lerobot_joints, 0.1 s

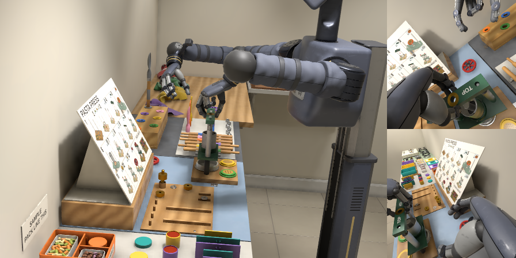R joints 63 65 -59 90 127 -70 -9, 502 -244 1057, -42 53 -73, 78 62 0, 62, tips 14 8 124, 24 85 125, 6 85 125, -10 40 66, -22 39 60. L joints 98 8 -97 120 57 -89 103, 409 -78 1025, 1 -1 -100, -98 19 -1, 25, tips 15 -27 124, 24 -67 125, 6 -67 125, -10 -43 56, -22 -41 51. Torso joints 720. Base. Camera 717 1595 1521, -14 -94 -31, -99 13 6
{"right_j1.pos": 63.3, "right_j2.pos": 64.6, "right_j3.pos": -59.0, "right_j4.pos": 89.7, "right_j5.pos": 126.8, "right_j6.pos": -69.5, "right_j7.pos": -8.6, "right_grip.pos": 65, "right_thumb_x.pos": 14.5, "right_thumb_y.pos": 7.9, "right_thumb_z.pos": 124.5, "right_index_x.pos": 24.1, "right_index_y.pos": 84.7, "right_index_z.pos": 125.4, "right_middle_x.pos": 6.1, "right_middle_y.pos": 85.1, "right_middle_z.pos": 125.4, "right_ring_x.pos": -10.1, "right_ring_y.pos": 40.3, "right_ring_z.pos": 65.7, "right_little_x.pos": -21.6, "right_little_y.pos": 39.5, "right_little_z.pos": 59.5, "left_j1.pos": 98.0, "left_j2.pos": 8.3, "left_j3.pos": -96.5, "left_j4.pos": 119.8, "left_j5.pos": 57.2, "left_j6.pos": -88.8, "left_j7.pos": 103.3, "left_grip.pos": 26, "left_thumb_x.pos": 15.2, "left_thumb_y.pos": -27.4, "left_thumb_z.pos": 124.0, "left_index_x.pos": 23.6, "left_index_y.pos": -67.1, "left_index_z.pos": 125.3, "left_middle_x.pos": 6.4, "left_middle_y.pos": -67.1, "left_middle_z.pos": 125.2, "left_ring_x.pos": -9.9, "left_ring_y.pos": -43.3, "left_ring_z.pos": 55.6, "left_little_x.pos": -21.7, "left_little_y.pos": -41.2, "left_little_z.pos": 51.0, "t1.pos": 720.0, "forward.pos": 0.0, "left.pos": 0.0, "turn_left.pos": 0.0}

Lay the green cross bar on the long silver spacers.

{"right_j1.pos": 63.3, "right_j2.pos": 64.6, "right_j3.pos": -59.0, "right_j4.pos": 89.8, "right_j5.pos": 126.8, "right_j6.pos": -69.5, "right_j7.pos": -8.6, "right_grip.pos": 65, "right_thumb_x.pos": 14.5, "right_thumb_y.pos": 7.5, "right_thumb_z.pos": 124.5, "right_index_x.pos": 24.0, "right_index_y.pos": 84.9, "right_index_z.pos": 125.4, "right_middle_x.pos": 6.1, "right_middle_y.pos": 85.3, "right_middle_z.pos": 125.4, "right_ring_x.pos": -10.1, "right_ring_y.pos": 40.4, "right_ring_z.pos": 65.5, "right_little_x.pos": -21.1, "right_little_y.pos": 39.5, "right_little_z.pos": 59.3, "left_j1.pos": 97.0, "left_j2.pos": 8.1, "left_j3.pos": -97.5, "left_j4.pos": 119.7, "left_j5.pos": 55.8, "left_j6.pos": -88.5, "left_j7.pos": 103.8, "left_grip.pos": 11, "left_thumb_x.pos": 16.5, "left_thumb_y.pos": -45.6, "left_thumb_z.pos": 118.3, "left_index_x.pos": 22.5, "left_index_y.pos": -56.7, "left_index_z.pos": 122.1, "left_middle_x.pos": 5.4, "left_middle_y.pos": -58.1, "left_middle_z.pos": 121.1, "left_ring_x.pos": -10.1, "left_ring_y.pos": -43.7, "left_ring_z.pos": 55.3, "left_little_x.pos": -21.1, "left_little_y.pos": -40.8, "left_little_z.pos": 51.4, "t1.pos": 720.0, "forward.pos": -0.1, "left.pos": 0.0, "turn_left.pos": 0.0}
